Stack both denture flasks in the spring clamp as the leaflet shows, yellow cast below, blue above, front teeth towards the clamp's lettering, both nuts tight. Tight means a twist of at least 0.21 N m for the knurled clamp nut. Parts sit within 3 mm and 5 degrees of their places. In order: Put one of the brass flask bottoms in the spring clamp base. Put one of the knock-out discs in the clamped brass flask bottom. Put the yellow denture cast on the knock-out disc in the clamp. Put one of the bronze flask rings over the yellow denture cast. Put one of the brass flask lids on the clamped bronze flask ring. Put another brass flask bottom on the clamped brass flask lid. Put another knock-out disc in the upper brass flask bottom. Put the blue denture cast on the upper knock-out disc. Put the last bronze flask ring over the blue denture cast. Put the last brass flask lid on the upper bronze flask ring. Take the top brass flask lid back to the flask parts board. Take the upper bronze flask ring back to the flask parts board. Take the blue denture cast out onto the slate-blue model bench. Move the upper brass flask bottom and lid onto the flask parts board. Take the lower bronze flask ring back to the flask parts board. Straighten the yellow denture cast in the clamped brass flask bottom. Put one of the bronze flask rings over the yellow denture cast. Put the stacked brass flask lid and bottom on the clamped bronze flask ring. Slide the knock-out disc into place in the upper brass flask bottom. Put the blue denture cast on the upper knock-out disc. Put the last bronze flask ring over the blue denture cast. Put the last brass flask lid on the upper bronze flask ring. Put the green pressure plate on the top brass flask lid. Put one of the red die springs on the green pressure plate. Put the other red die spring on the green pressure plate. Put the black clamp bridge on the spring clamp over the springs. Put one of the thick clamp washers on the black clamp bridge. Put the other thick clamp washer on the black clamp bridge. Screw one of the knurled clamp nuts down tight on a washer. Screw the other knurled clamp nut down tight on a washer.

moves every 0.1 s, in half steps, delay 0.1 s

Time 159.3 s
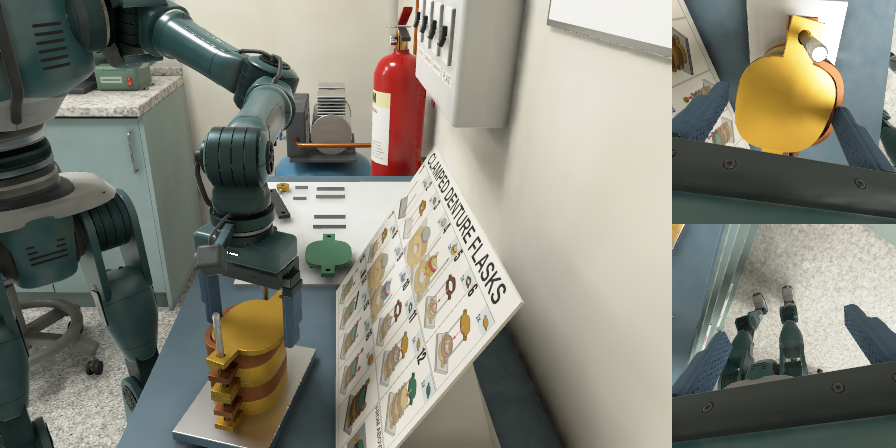C526 R388534374500600500423500436110e315491357 L475601384501600501410500544100e474542458

L501498501500500500460
L501498501500500500460
L500498500500500500460
L499500499500500500460
L500500500500500500490
L500500500500500500490
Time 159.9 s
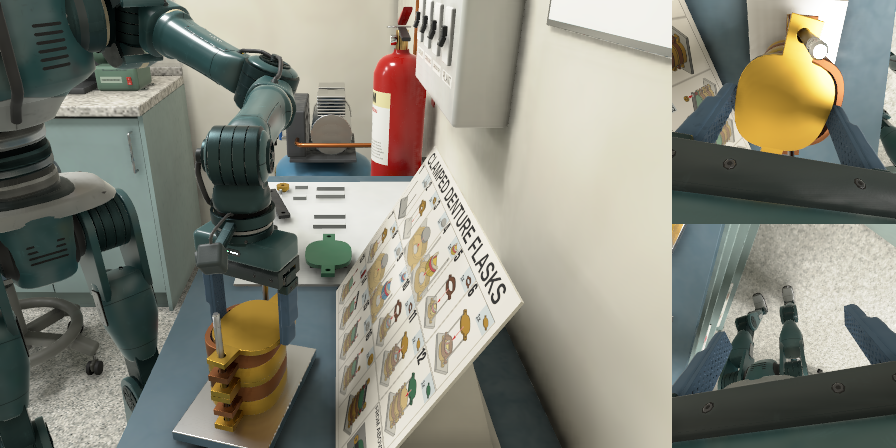C526 R388534374500600500423500436110e315491357 L475601384501600502410500544087e474542458

L500500500500500500490
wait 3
L499498499
L499496499499500499500
L499490499
L499482499
L499472499
L500466500
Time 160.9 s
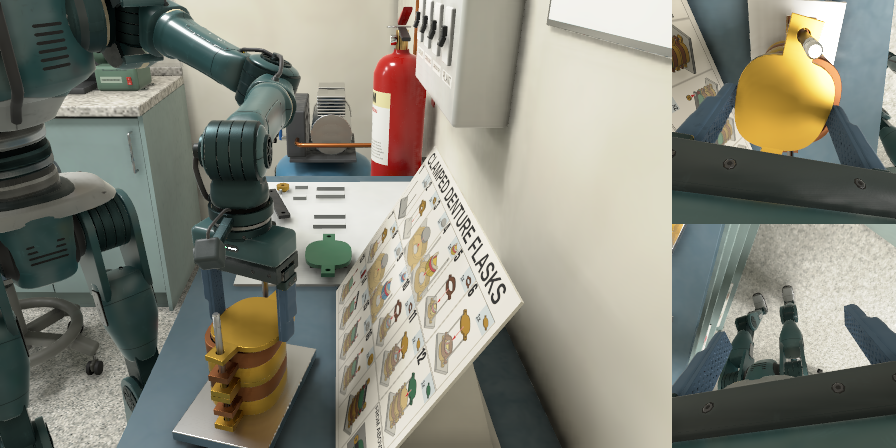C526 R388535374500600500423500436110e315491357 L475599384501600501410501544087e474542458

L500458500
L500456500
L499458501
L499460501
L500462500
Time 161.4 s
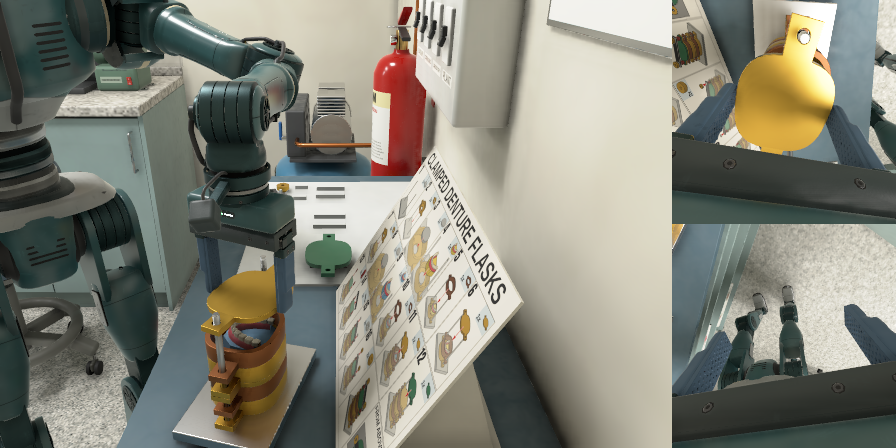C526 R388534374500600500423500436110e315491357 L474589384501600501410501544087e476537458

L500468500
L497474503500496500500
L493482504501486504500
L490490504501478507500
L488494505503476506500
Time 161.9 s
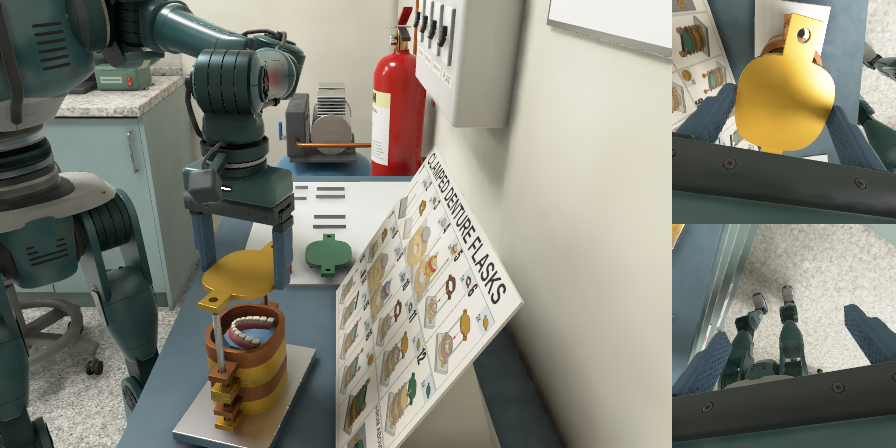C526 R388534374500600500423500436110e315491357 L474583384499600501407499537087e476534458

L491496505503482506500
L494496503
L499496501500498500500
L500496500
hold
L500490500
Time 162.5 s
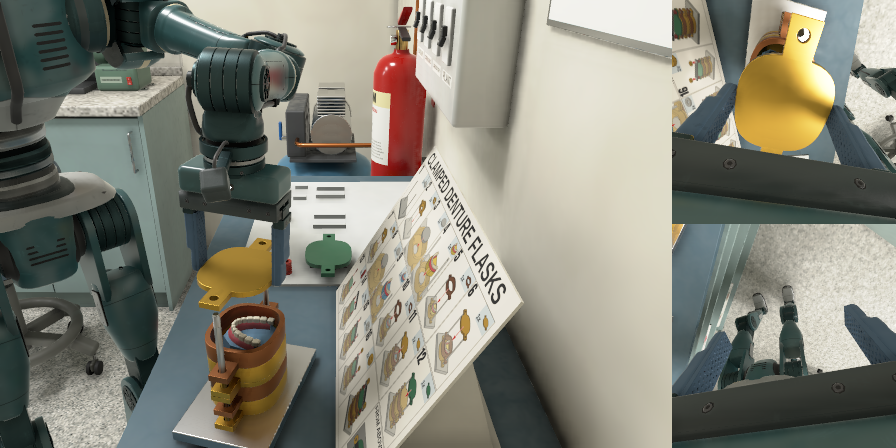C526 R388534374500600500423500436110e315491357 L472582385496600502404496527087e476535459

L500478500
L502470520
L509472554501498499500
L518482581500496500500
L520494598500496500500
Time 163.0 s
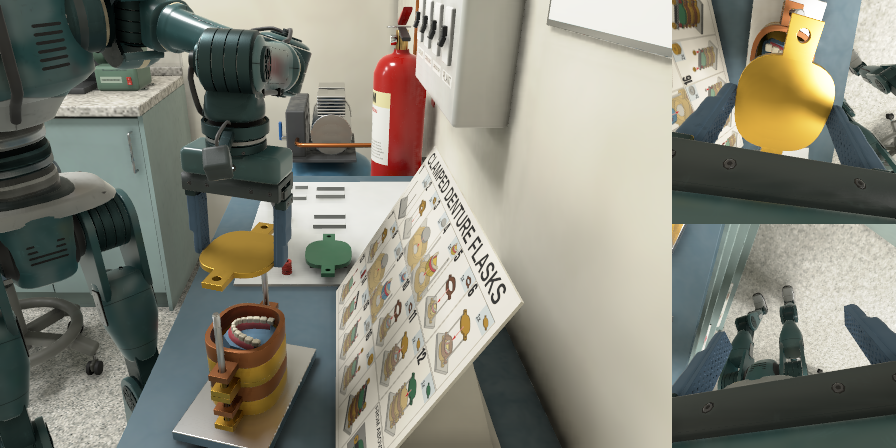C526 R388535374500600500423500436110e315491357 L473578390497600502404497527087e480534463

L520504604500494500500
L520510604500494500500
L521512606501494499500
L521514606501494499500
L520516604501494501500
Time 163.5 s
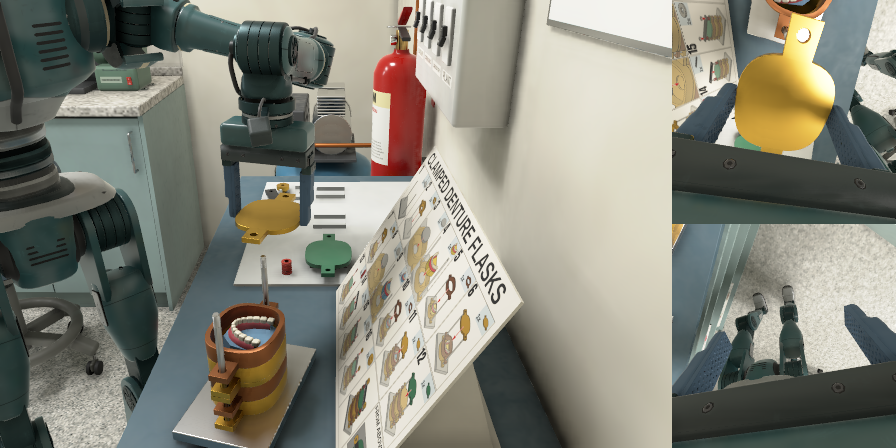C526 R388535374500600500423500436110e315491357 L479579418498600501402498521087e489536491

L520520604501494501500
L520520604501494499500
L519520603501492499500
L519522600500492500500
L520524601500494500500
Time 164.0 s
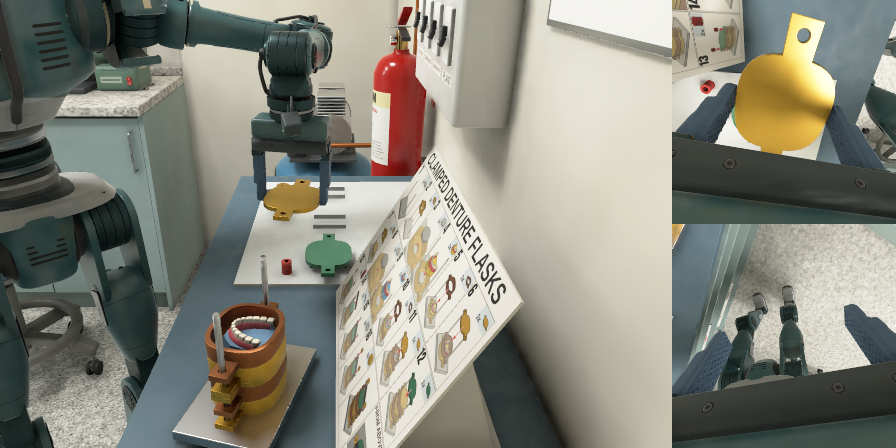C526 R388534374500600500423500436110e315491357 L484585447498600501401498515087e487533522

L520524601501492499500
L520524598501492499500
L520526598500494500500
L520528598500494500500
L519532597501492499500
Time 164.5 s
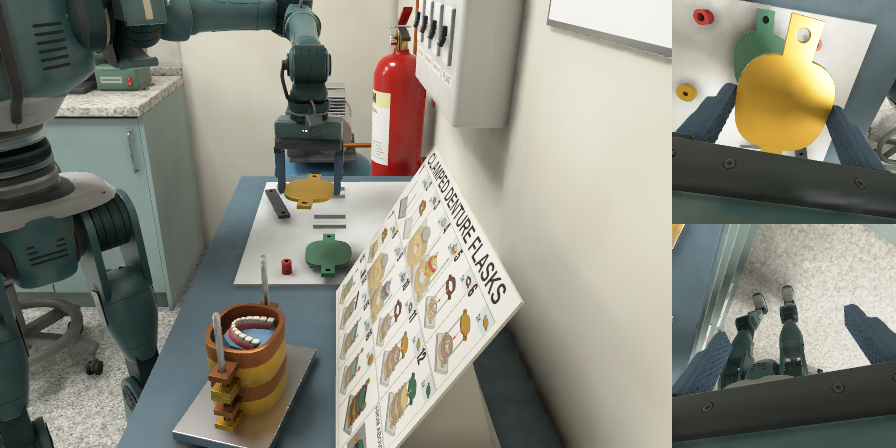C526 R388534374500600500423500436110e315491357 L490593475498600500400498509087e477520547

L520534596501492499500
L522536594500494500500
L521540593499494499500
L518546587500494497500
L516550573501496499500
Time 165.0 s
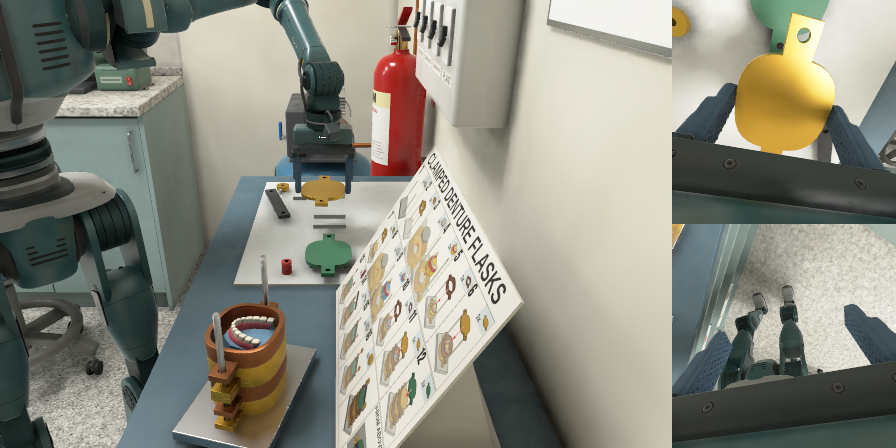C526 R388534374500600500423500436110e315491357 L495604502499600499400499503087e466506557

L511546553
L506534527500498500500
L501520510
hold
hold
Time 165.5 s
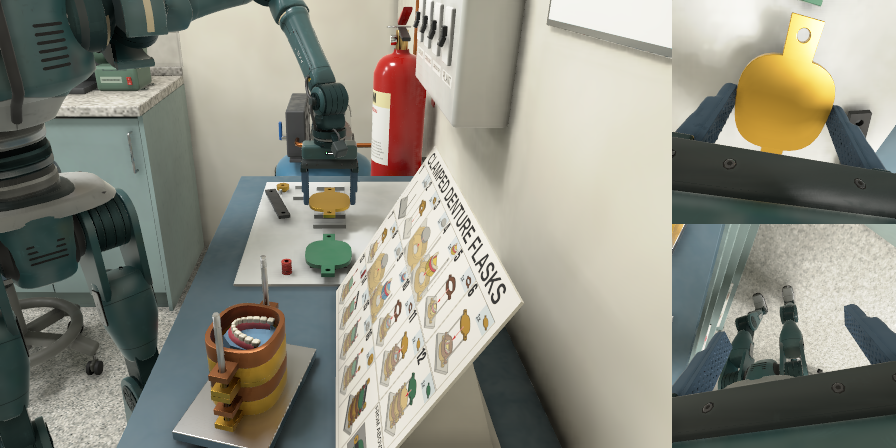C526 R388534374500600500423500436110e315491357 L498615515499600500400499500087e467506557

hold
hold
L500510500
L500522500
L500530500
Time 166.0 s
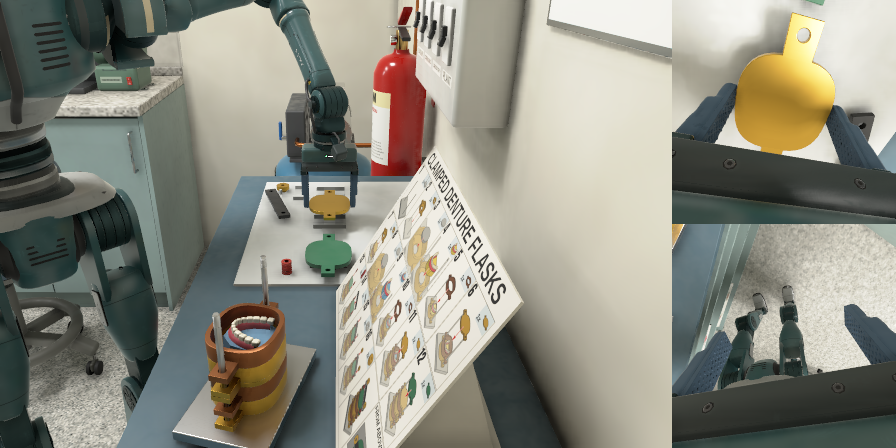C526 R388534374500600500423500436110e315491357 L498617515500600500400500500087e467507557

L500530500
L499524499
L499514499
L500504500
hold
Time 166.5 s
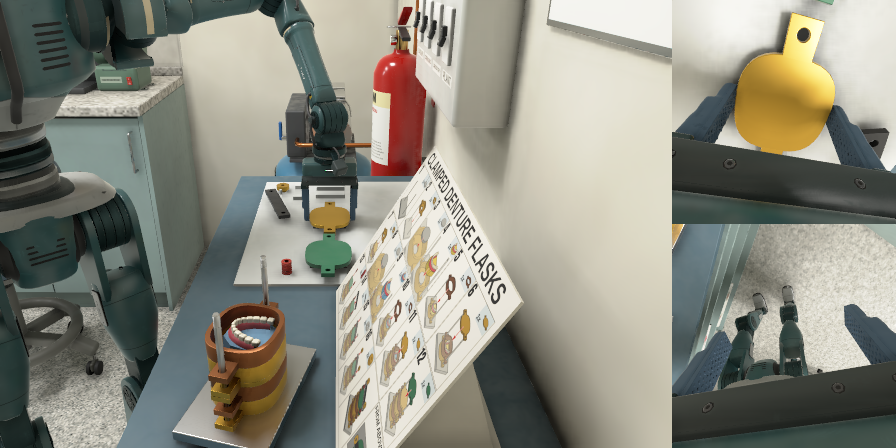C526 R388534374500600500423500436110e315491357 L498624515500600500400500501087e470511554

hold
L500502500500498500510
L500502500500498500509
L499502501
hold
L500498500
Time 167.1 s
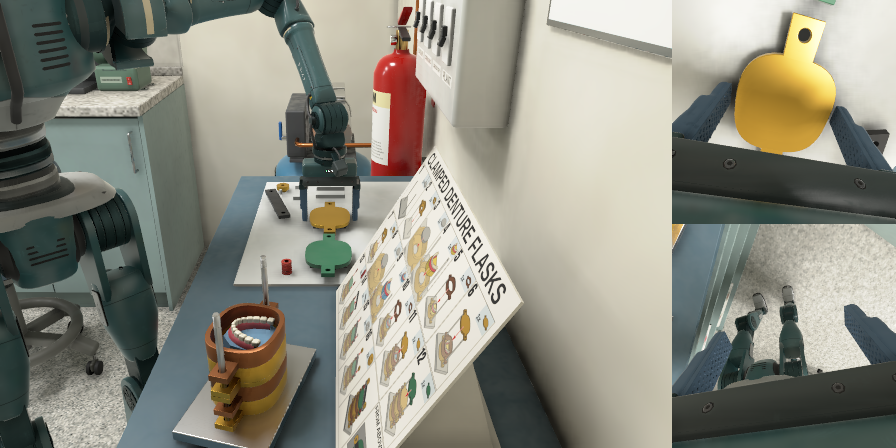C526 R388535374500600500423500436110e315491357 L498624515500600500400500500096e470511554

L500488500
L499474496
L495458480500502500500
L490448460500504500500
L487452436500504500500
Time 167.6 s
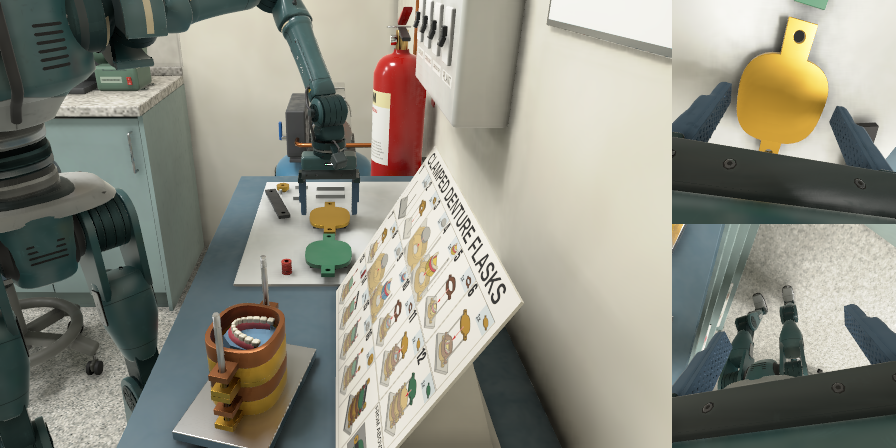C526 R388534374500600500423500436110e315491357 L497619513500600500400500500096e469509555

L482460416501504501500
L480468404501506501500
L480474402500506500500
L480476402500506500500
L480476402500506500500
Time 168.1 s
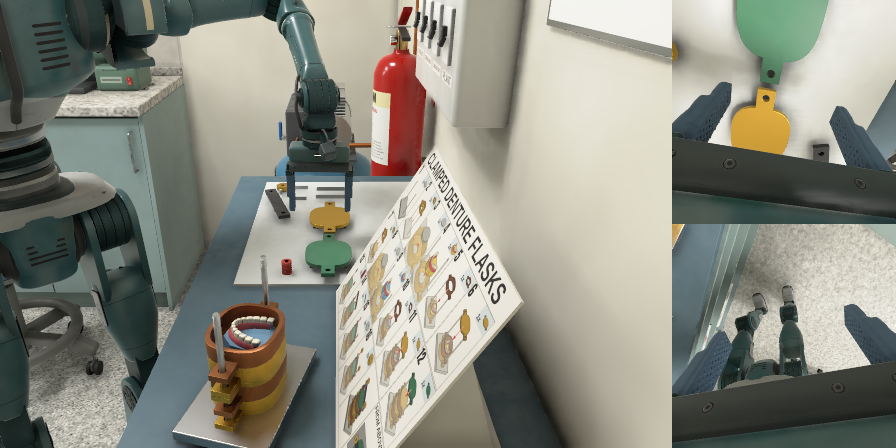C526 R388534374500600500423500436110e315491357 L493608490500600500400500505096e473515551

L480478402500508500500
L480480402500508500500e536552433
L480482402500508500500e534548428
L480482402500508500500
L478484403500508500500
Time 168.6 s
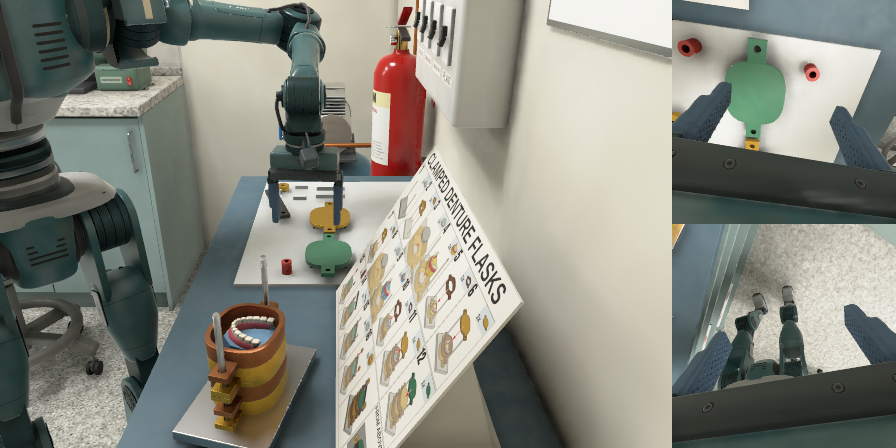C526 R388534374500600500423500436110e315491357 L487602462500600500401500512096e483530535

L481482400499506499500
L481484400500506500500
L480486402500508500500
L480486402499508499500
L478486400499506499500
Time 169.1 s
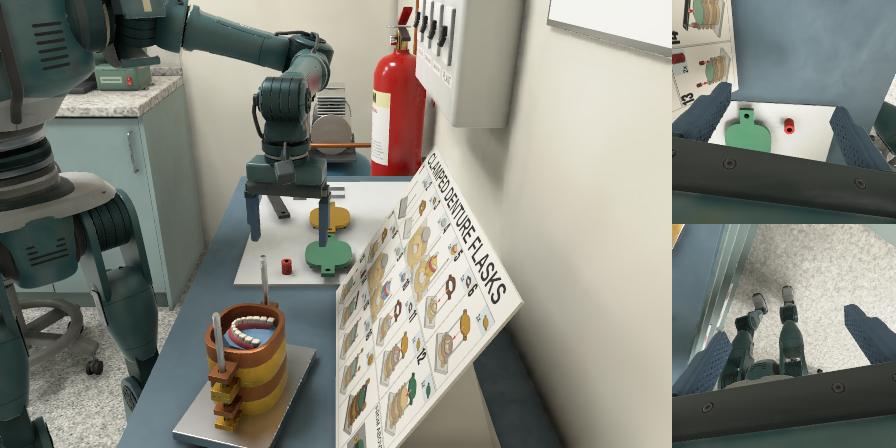C526 R388534374500600500423500436110e315491357 L482598434500600501402500519096e488541508

L480486399499506501500
L480486399499506501500
L478488400500506500500
L480490402499506499500
L482492407499506499500
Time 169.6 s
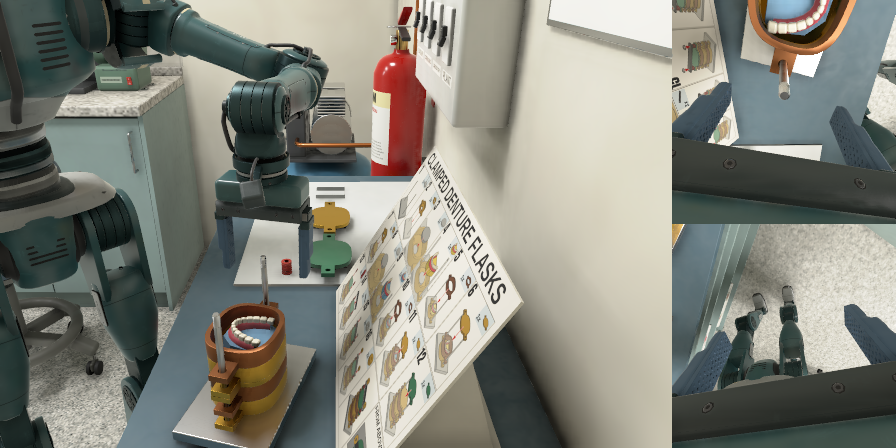C526 R388534374500600500423500436110e315491357 L476595406499600501403499524096e484543480

L483494420
L488496443497502500500
L494498464497502500500
L499500484
hold
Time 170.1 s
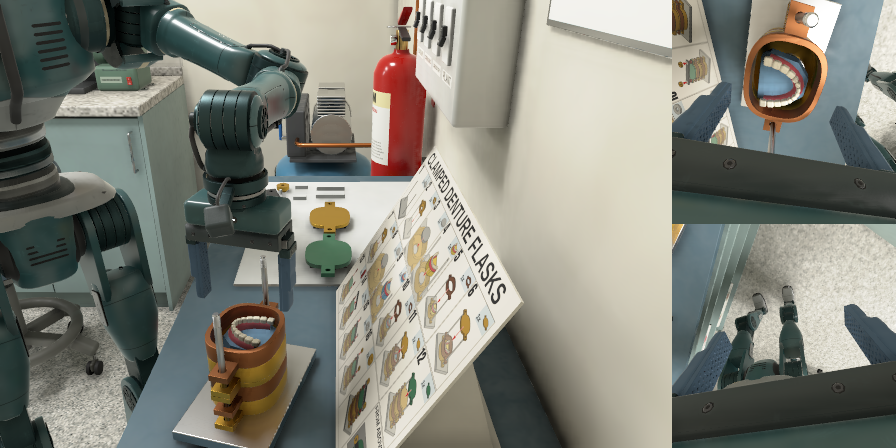C526 R388534374500600500423500436110e315491357 L472593387500600500404500528096e477541462

L500500500
hold
L500502500500500500506
L500512500
L501526499
L501540499501500499500
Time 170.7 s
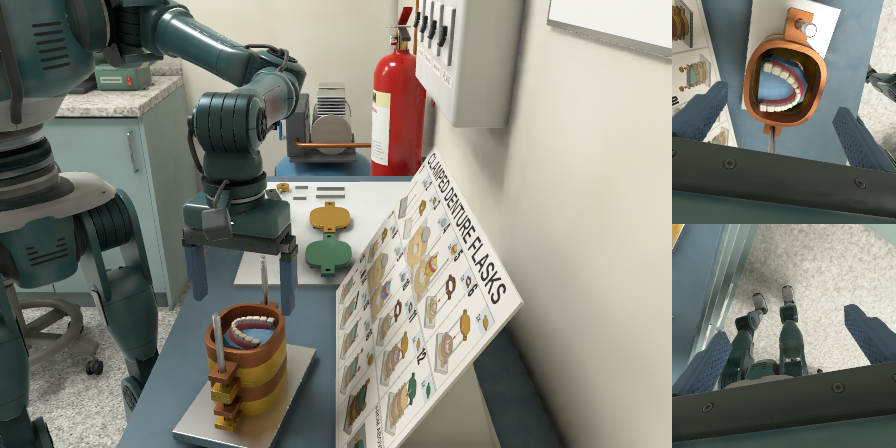C526 R388534374500600500423500436110e315491357 L472594386500600500404500528102e476541461

L500546500
L500536500
L500524500
L500512500
hold
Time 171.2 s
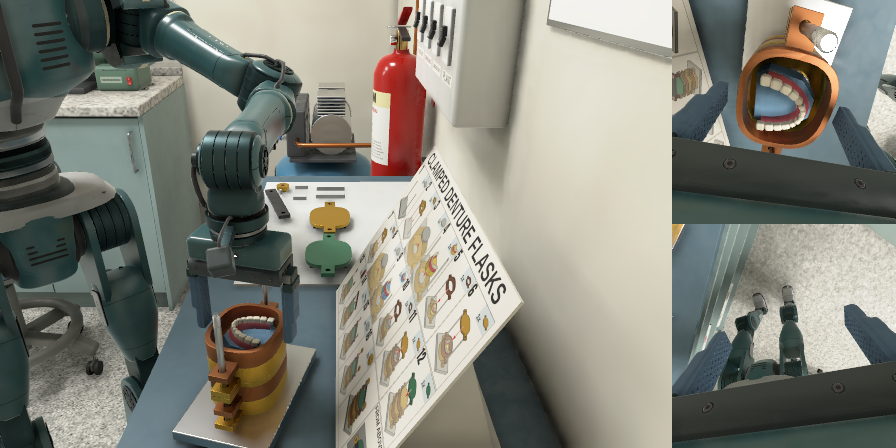C526 R388534374500600500423500436110e315491357 L473604386501600501404500528102e474545461

hold
L500500500500500500460
L500500500500500500460
L500500500500500500460
L500500500500500500460
L500500500500500500490
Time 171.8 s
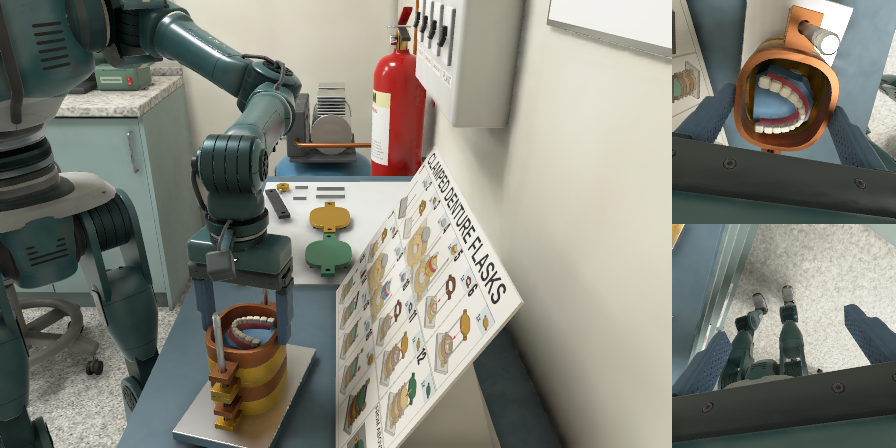C526 R388534374500600500423500436110e315491357 L472604386501600501404500528088e474545461

L500500500500500500490
L500500500500500500490
L500498500
L499496499499498499500
L499488499
L500480500
L500470500
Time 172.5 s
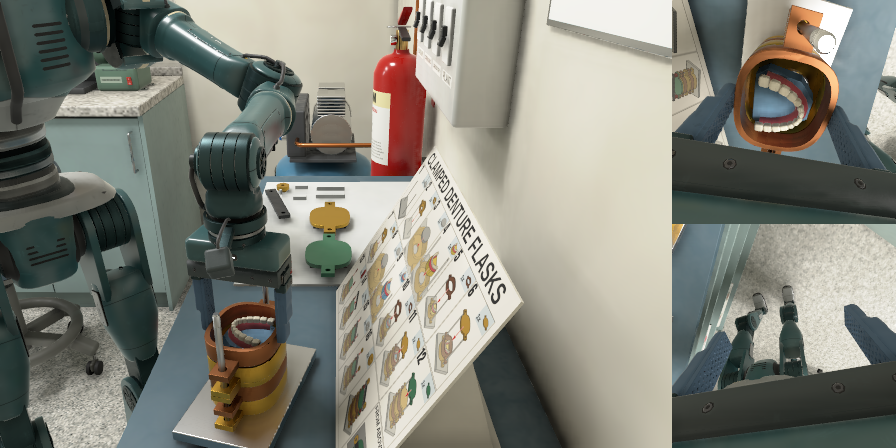C526 R388535374500600500423500436110e315491357 L472603386501600500404501527087e475545461

L500462500
L500454500
L500450500
L499450501
L499450501
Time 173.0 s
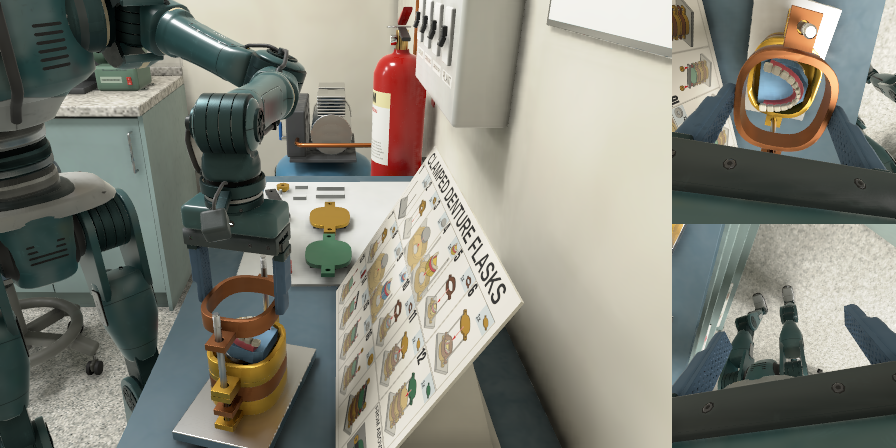C526 R388534374500600500423500436110e315491357 L472592386501600500404501527087e476540461

L500452500
L500456500
L500462500
L499470501
L499482501
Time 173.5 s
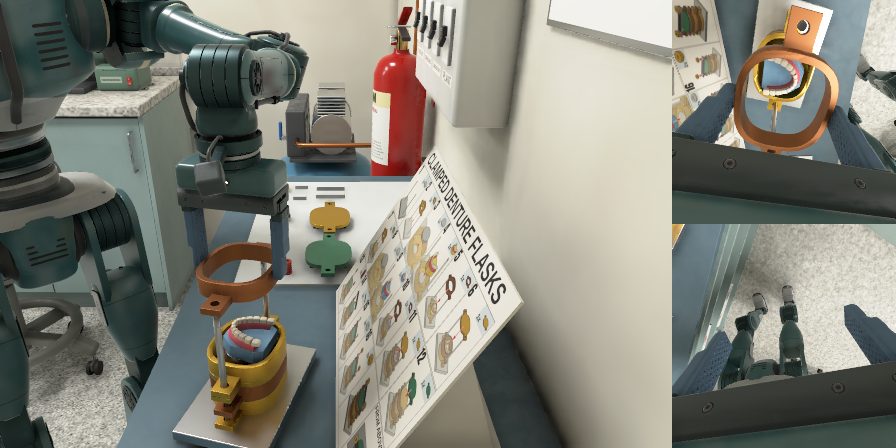C526 R388534374500600500423500436110e315491357 L472581386501600500404501527087e478535460

hold
hold
L501486501
L504474507
L514472536
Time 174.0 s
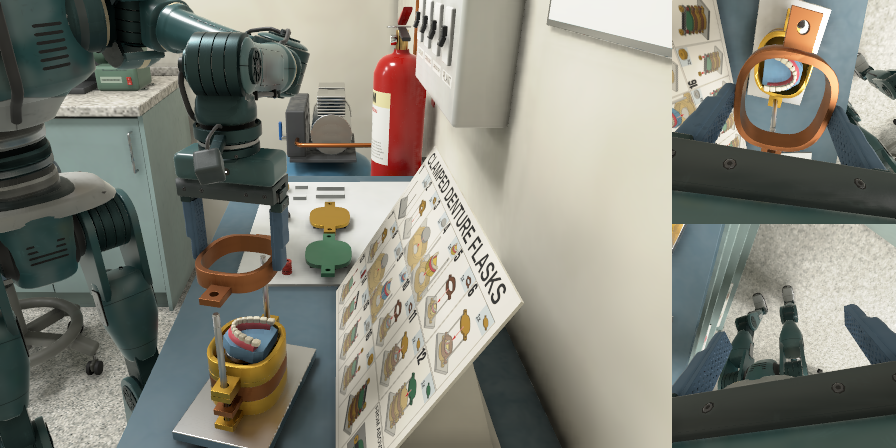C526 R388535374500600500423500436110e315491357 L472578386501600500404501527087e478534460

L526480566500498500500
L535492588500496500500
L539502598500496500500
L540508599501496501500
L539510598501494501500
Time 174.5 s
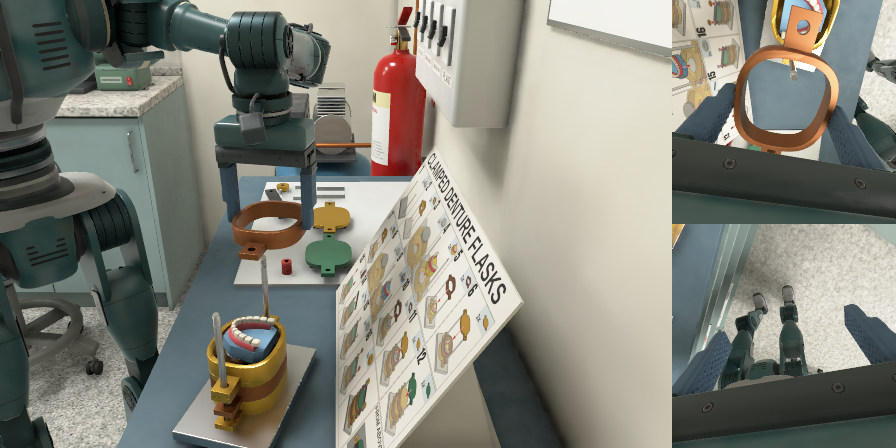C526 R388534374500600500423500436110e315491357 L481576407501600500403501524087e486534478

L539514598500494500500
L539516598500494500500
L539516598501494501500
L539516598501494501500
L539518595500494500500
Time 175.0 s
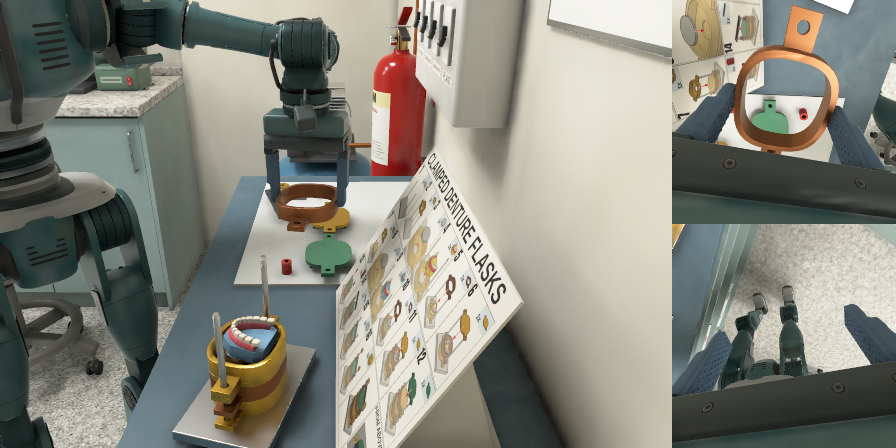C526 R388534374500600500423500436110e315491357 L492580435500600500402500519087e490534507

L539520595501494499500
L539520595501494499500
L539522595500494500500
L539524595501492501500
L539524595501492501500
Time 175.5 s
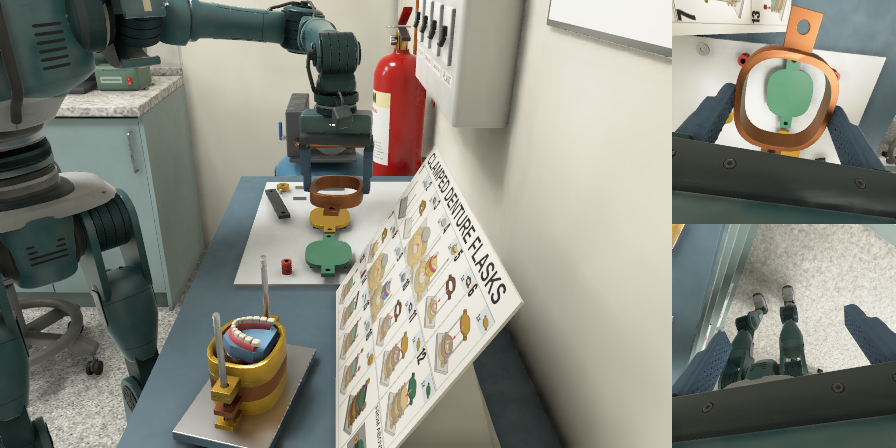C526 R388534374500600500423500436110e315491357 L502587462500600500401500513087e484528532

L539524595500494500500
L538526593500494500500
L538528593500494500500
L539530592501494499500
L539532592501494499500
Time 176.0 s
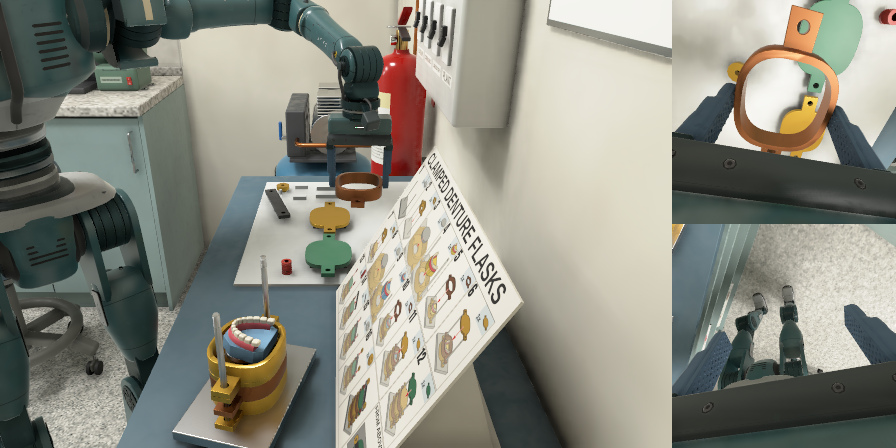C526 R388534374500600500423500436110e315491357 L513595489500600500400500507087e476518548

L538536591500494500500
L536540589500494500500
L536542586500494500500
L533546576
L526548560501496499500
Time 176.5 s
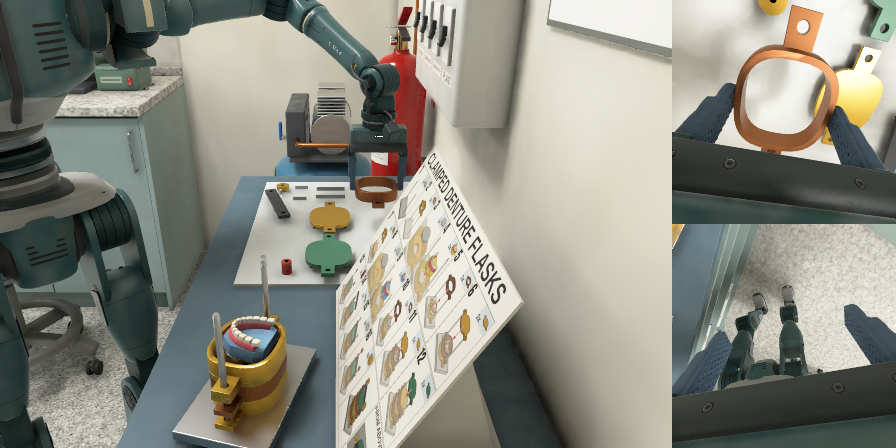C526 R388534374500600500423500436110e315491357 L523607514500600500400500502087e472513553

L516542537
L506528516
L500512506
hold
hold
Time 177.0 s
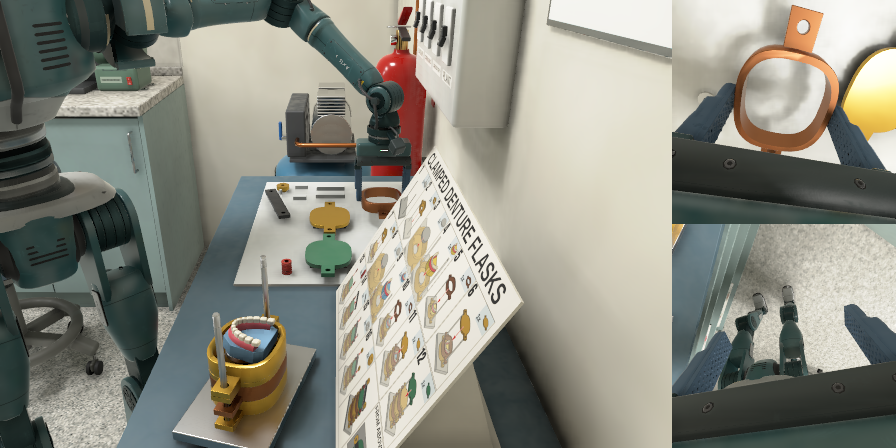C526 R388534374500600500423500436110e315491357 L526616521500600501400500501087e473516551

L501496499
hold
L499498499
L499510499
L500522500
L500530500
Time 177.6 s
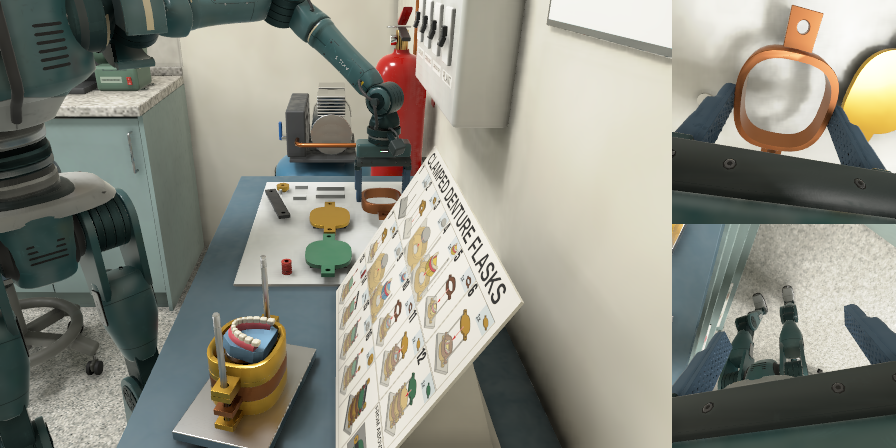C526 R388534374500600500423500436110e315491357 L526617521500600501400500501087e474517551

L500530500
L500524500
L499514501
hold
L500500500
